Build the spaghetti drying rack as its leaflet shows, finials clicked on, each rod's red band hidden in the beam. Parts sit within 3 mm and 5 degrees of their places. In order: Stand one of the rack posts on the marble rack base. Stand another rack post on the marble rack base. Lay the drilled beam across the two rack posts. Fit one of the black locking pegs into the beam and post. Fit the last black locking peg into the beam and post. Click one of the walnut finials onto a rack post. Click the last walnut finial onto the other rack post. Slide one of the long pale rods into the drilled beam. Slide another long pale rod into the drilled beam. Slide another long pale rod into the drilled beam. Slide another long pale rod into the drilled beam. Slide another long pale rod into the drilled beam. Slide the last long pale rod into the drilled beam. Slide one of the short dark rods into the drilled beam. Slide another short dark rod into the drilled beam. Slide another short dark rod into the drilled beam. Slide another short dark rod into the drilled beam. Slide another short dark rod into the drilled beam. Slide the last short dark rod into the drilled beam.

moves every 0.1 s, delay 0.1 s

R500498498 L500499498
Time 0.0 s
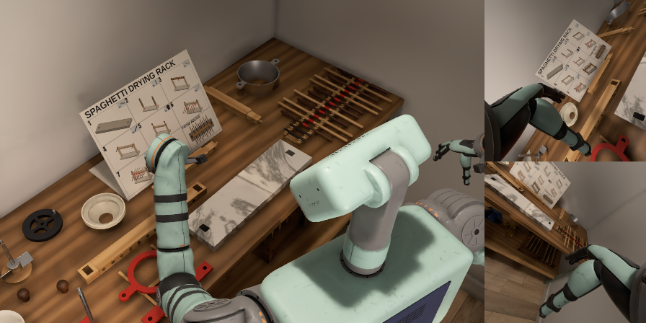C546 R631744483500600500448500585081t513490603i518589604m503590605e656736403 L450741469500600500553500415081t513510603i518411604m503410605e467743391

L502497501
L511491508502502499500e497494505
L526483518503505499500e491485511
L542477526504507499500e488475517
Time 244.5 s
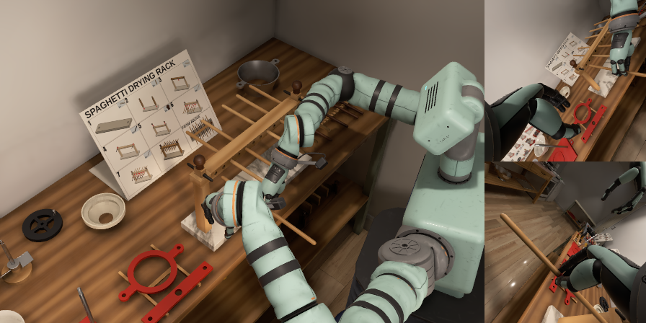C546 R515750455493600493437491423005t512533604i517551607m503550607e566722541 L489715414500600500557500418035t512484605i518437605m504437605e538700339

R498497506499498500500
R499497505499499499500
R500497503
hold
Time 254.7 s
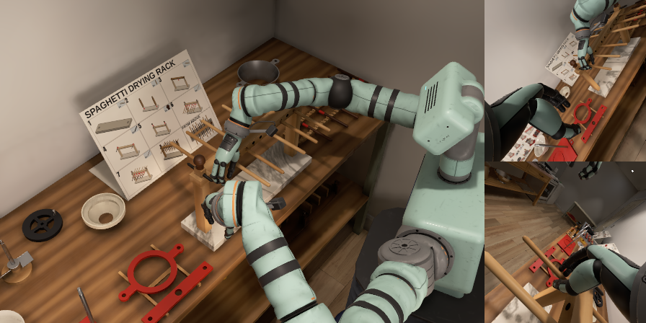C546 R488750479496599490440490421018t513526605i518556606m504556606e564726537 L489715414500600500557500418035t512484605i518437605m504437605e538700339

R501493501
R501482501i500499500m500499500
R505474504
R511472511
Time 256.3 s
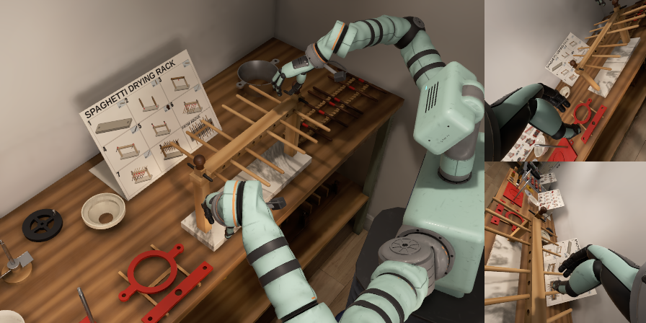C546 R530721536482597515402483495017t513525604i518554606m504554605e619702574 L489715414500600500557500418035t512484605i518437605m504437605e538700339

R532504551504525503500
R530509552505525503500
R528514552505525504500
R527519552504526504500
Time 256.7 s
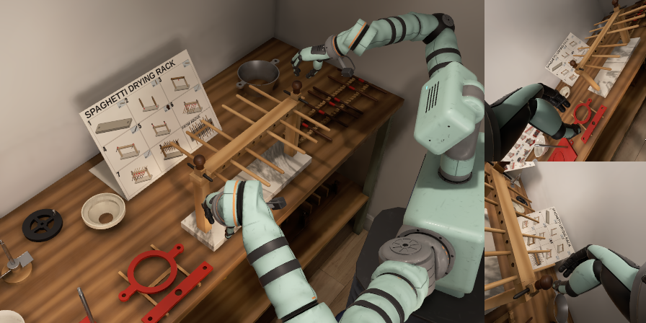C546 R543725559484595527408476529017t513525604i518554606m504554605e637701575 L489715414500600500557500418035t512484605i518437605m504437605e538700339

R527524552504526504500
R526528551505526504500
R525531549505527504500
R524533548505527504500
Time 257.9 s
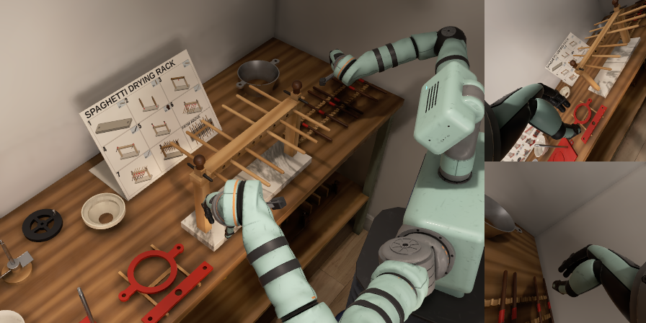C546 R578768621513587547495453588017t513525605i518554606m504554605e643714577 L489715415500600500557500418035t512484605i518437605m504437605e538700339

R534534541505526504500
R536534541505526504500
R536533541505526504500
R536533540505526504500
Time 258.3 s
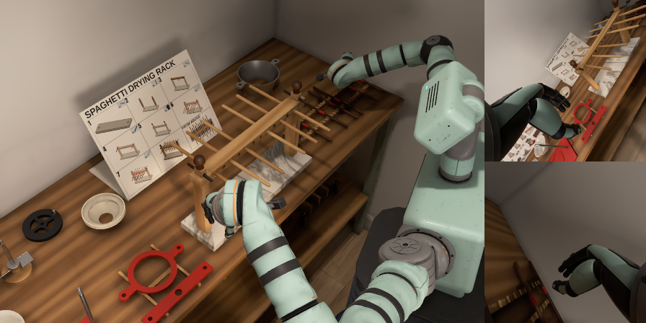C546 R592783640526585545532448580017t513525605i518554606m504554605e637724578 L489715415500600500557500418035t512484605i518437605m504437605e538700339

R534532537504523504500
R531529532504519503500
R525524524503513502500
R517517515502506501500
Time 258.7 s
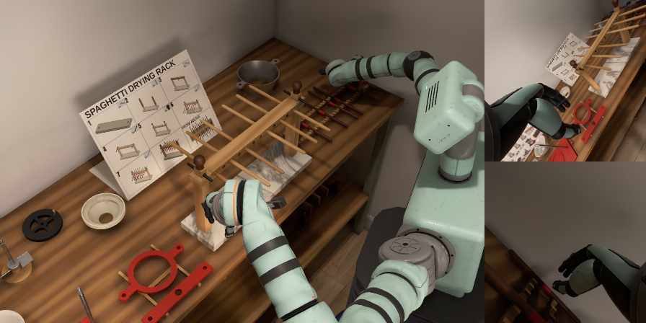C546 R605796654535585539556447564017t513525605i518554606m504554605e627736577 L489715415500600500557500418035t512484605i518437605m504437605e538700339

R510510507
hold
hold
hold
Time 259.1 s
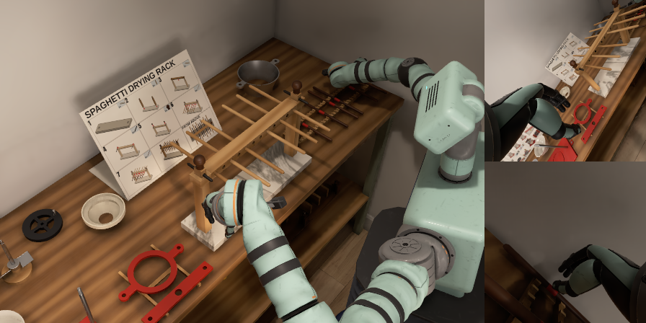C546 R608799656535585540556447563017t513525605i518554606m504554605e626739577 L489715415500600500557500418035t512484605i518437605m504437605e538700339

hold
hold
hold
R500499499
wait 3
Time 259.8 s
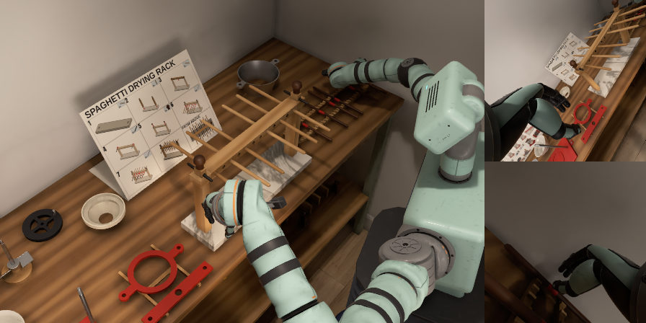C546 R607799656535585540556447563017t513525605i518554606m504554605e626739577 L489715415500600500557500418035t512484605i518437605m504437605e538700339

R501505498
R501512497
R501514497
R501511498e491507498
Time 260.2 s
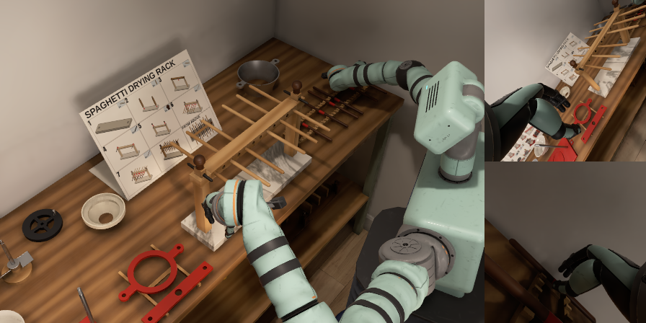C546 R607804656535585540556447563017t513525605i518554606m504554605e624742576 L489715415500600500557500418035t512484605i518437605m504437605e538700339

R501505499
hold
hold
R501498499
Rt500504500i500497500m500497500
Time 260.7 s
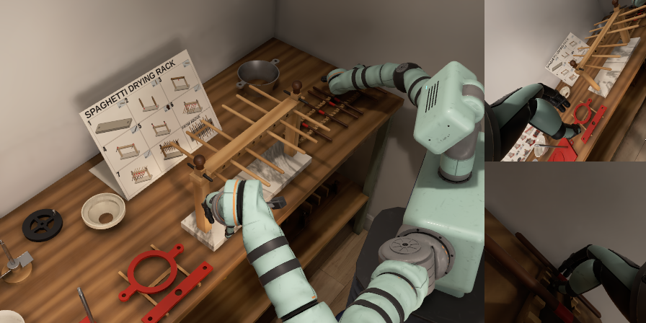C546 R607806656535585540556447563017t513525605i518554606m504554605e623743576 L489715415500600500557500418035t512484605i518437605m504437605e538700339

Rt500505500
Rt500505500m500497500
Rt501506499i500497500m500497500
Rt501506499m500497500
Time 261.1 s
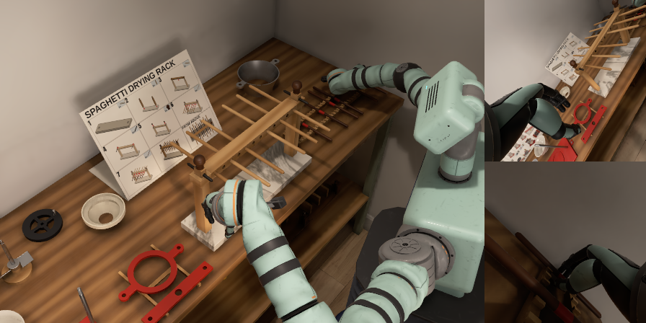C546 R607806656535585540556447563008t513530604i518551606m504551606e623743576 L489715415500600500557500418035t512484605i518437605m504437605e538700339

Rt501507499i500497500m500497500
Rt500507499
Rt500509498i501497500m499497500
Rt500509497m499496499
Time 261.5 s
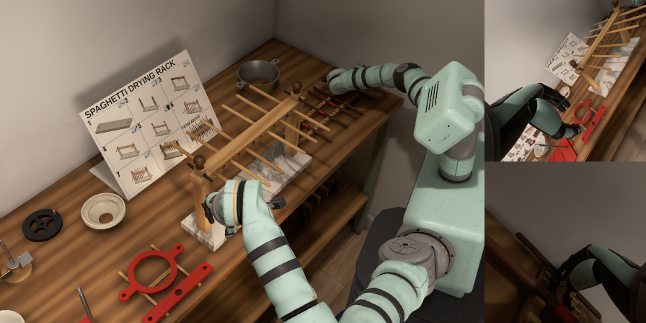C546 R607806656535585540556447563006t513532605i518551607m503551607e623743576 L489715415500600500557500418035t512484605i518437605m504437605e538700339

Rt500510497
Ri500495499
hold
hold
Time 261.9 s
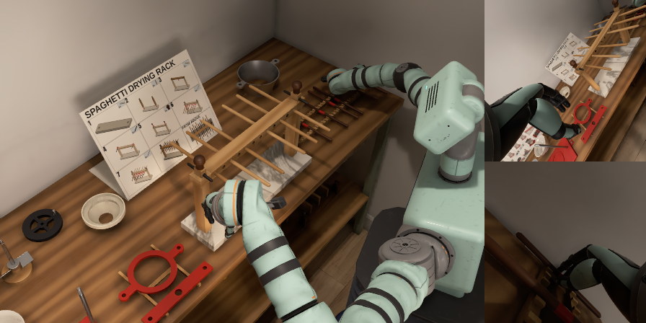C546 R607806656535585540556447563005t512533605i519551607m502551607e623743576 L489715415500600500557500418035t512484605i518437605m504437605e538700339

R501489499
R501477499499500500500
R499468495499498500500
R496463489499495499500
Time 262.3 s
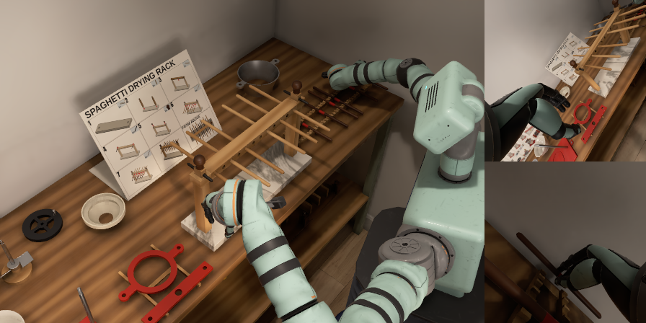C546 R607798655535585540555447564005t512533605i519551607m502551607e627737577 L489715415500600500557500418035t512484605i518437605m504437605e538700339

R493461484499490498500
R490461479498485498500
R488462476497483497500
R487463474497482497500
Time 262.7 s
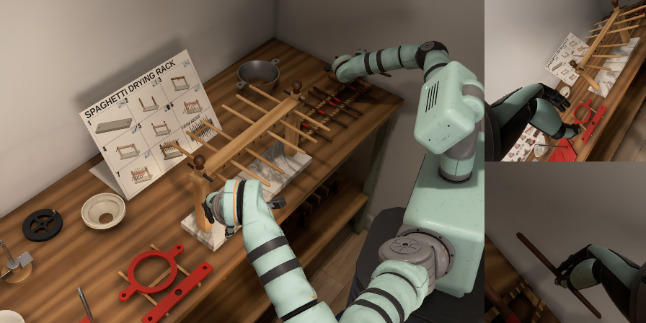C546 R602781647529585544539447575005t512533605i519551607m502551607e640722578 L489715415500600500557500418035t512484605i518437605m504437605e538700339

R486464473497482497500
R485465471497482497500
R484467470496482496500
R484468471496482496500
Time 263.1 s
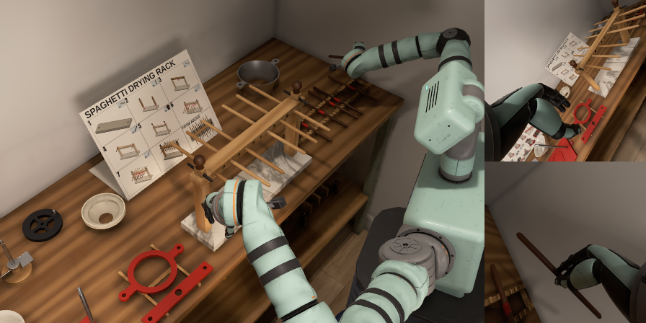C546 R596767634521585548514449585005t512533605i519551607m502551607e650711575 L489715415500600500557500418035t512484605i518437605m504437605e538700339

R483468470497482497500
R483469470497482497500
R483470469497482497500
R482470469497481497500
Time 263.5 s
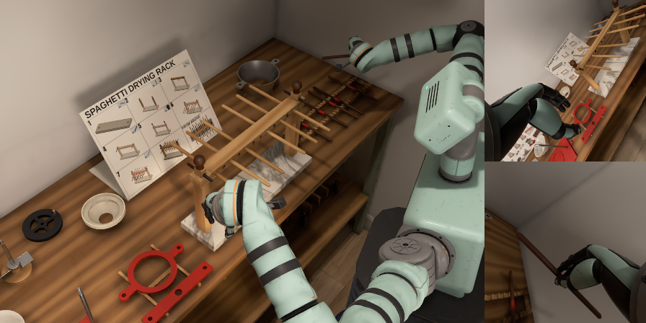C546 R588754621512587549488453587005t512533605i519551607m502551607e657703571 L489715415500600500557500418035t512484605i518437605m504437605e538700339

R481470469497481497500
R481471468496482497500
R481472468496482497500
R481473468497481498500
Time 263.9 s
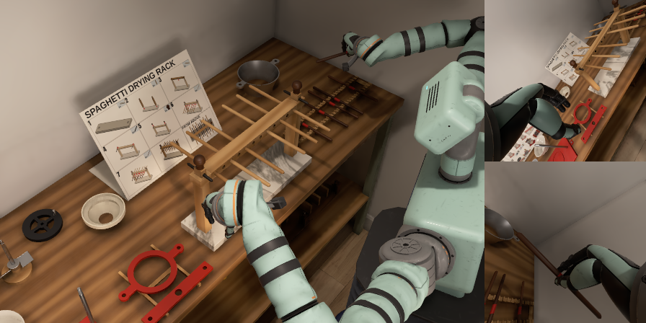C546 R579742607503588547462458582005t512533605i519551607m502551607e661698567 L489715414500600500557500418035t512484605i518437605m504437605e538700339

R480473468497481498500
R480474467497481497500
R479474467497481497500
R479474467496481497500
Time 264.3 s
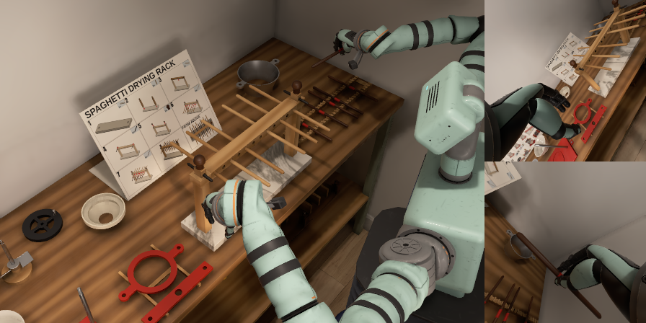C546 R570731593494590543438463570005t512533605i519551607m502551607e662697567 L489715414500600500557500418035t512484605i518437605m504437605e538700339

R478476467496481497500
R478477467497482497500
R477477466497482497500
R477478465496481498500
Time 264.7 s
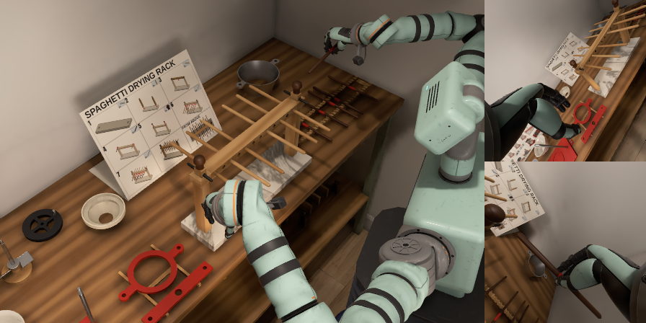C546 R562722580489592538422469554005t512533605i519551607m502551607e658698569 L489715414500600500557500418035t512484605i518437605m504437605e538700339

R477480465497481498500e477501508
R477481465497481497500
R477481465497481497500
R478484464497482497500
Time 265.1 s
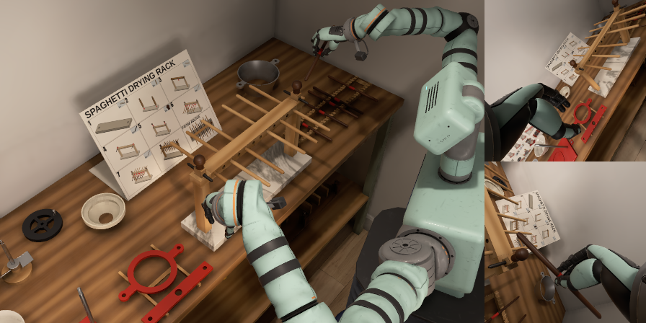C546 R550713563484594528407476528005t512533605i519551607m502551607e644699573 L489715414500600500557500418035t512484605i518437605m504437605e538700339

R478485463497482498500
R478487463497482498500
R478489463497482497500
R478491462497481497500
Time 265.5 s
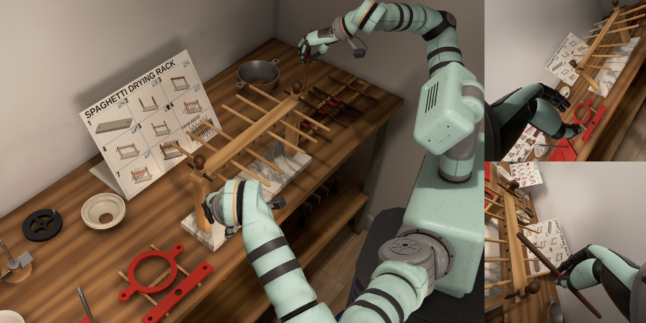C546 R540708546482596520402481502005t512533605i519551607m502551607e629698574 L489715414500600500557500418035t512484605i518437605m504437605e538700339

R479494461497481498500
R480497460497482498500
R482501460497482498500
R484505461497482497500
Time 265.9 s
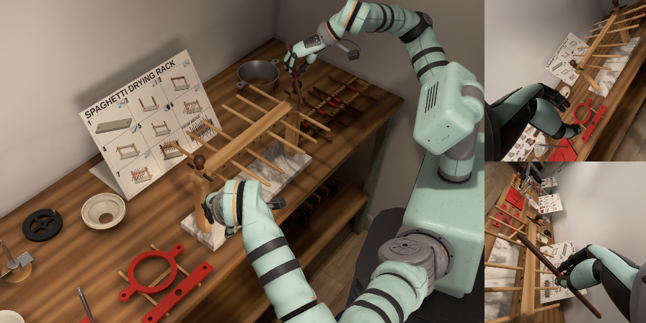C546 R531707528482598511404485475005t512533605i519551607m502551607e613699572 L489715414500600500557500418035t512484605i518437605m504437605e538700339

R486509463496483497500
R488512463497483498500
R490516463497483498500
R492520464497483497500
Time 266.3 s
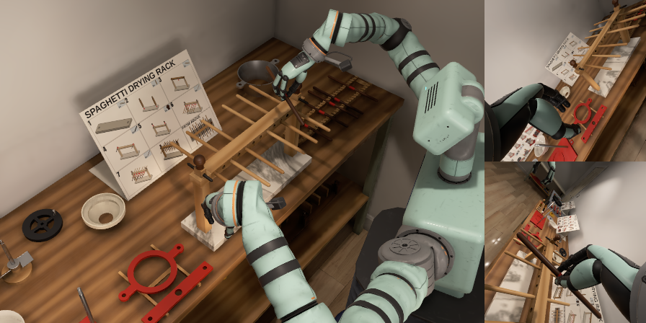C546 R525713511485599502413488452005t512533605i519551607m502551607e600703568 L489715414500600500557500418035t512484605i518437605m504437605e538700339

R494524465497482497500
R496527466497482498500
R498530467496483498500
R499532467497485497500
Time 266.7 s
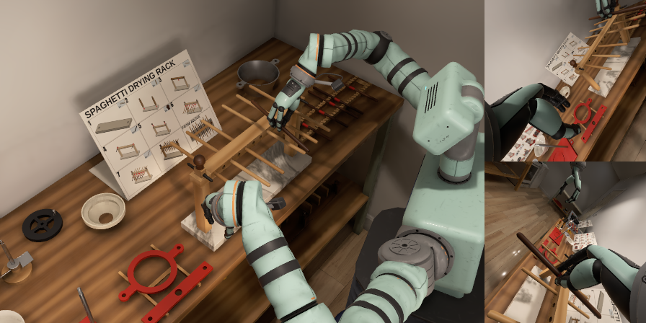C546 R523726496490599495428489431005t512533605i519551607m502551607e589712564 L489715414500600500557500418035t512484605i518437605m504437605e538700339

R500535468498489498500
R501537470499493499500
R502534475499497500500
R502527482
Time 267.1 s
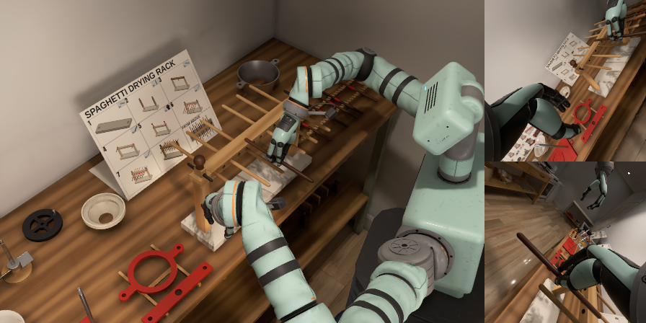C546 R522742482493599492437489423005t512533605i519551607m502551607e582722560 L488715414500600500557500418035t512484605i518437605m504437605e538700339

R501520489
R500513495
R501506498
hold
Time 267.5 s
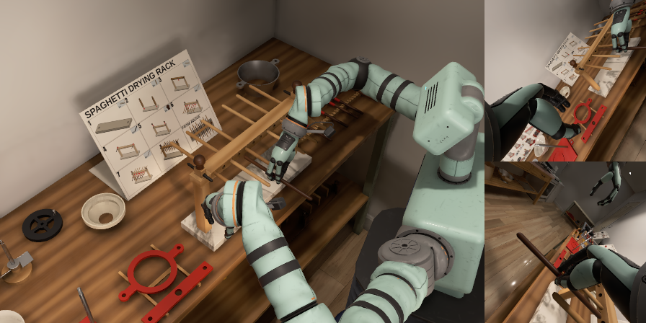C546 R522749479493599492437489423005t512533605i519551607m502551607e581727558 L489715414500600500557500418035t512484605i518437605m504437605e538700339

hold
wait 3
R502498502
hold
hold
